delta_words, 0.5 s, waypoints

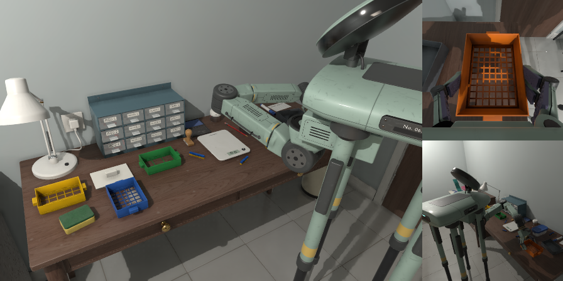R 541 676 1255, 53 78 33, 52 1 -85, 105. Base. Camera 770, 2 53 85, 100 -3 0

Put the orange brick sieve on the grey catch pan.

R left 13 up 31 away 29 close 8 B500500500
